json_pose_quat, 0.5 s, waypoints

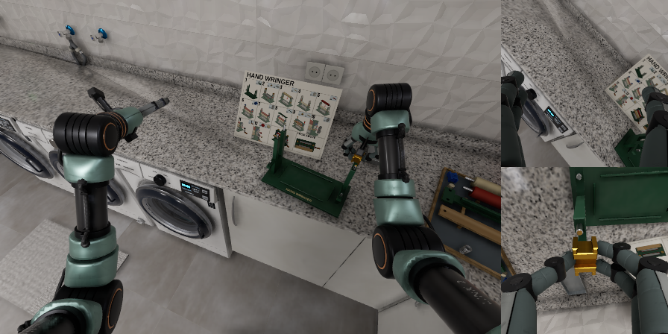R 630 -332 241, 20 -13 -97, 53 85 0, 20, tips 0 -18 144, 12 19 146, -12 18 146. L 633 288 385, 87 7 -49, 29 -87 40, 126, tips 0 75 145, 12 -74 147, -12 -74 147. Base. Head 0 49. Camera 133 1 757, 66 0 -75, 0 -100 0
{"right": {"position": [0.630, -0.332, 0.241], "rotation": [0.117, 0.274, 0.954, -0.036], "gripper": 0.020, "thumb": [0.000, -0.018, 0.144], "index": [0.012, 0.019, 0.146], "middle": [-0.012, 0.018, 0.146]}, "left": {"position": [0.633, 0.288, 0.385], "rotation": [0.098, 0.830, 0.236, 0.496], "gripper": 0.126, "thumb": [0.000, 0.075, 0.145], "index": [0.012, -0.074, 0.147], "middle": [-0.012, -0.074, 0.147]}, "base": [0.000, 0.000, 0.000], "head": [0.001, 0.850]}

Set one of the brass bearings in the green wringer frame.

{"right": {"position": [0.629, -0.333, 0.232], "rotation": [0.117, 0.273, 0.954, -0.033], "gripper": 0.005, "thumb": [0.000, -0.004, 0.138], "index": [0.012, 0.008, 0.142], "middle": [-0.012, 0.007, 0.142]}, "left": {"position": [0.633, 0.287, 0.385], "rotation": [0.098, 0.830, 0.236, 0.497]}, "head": [-0.002, 0.850]}
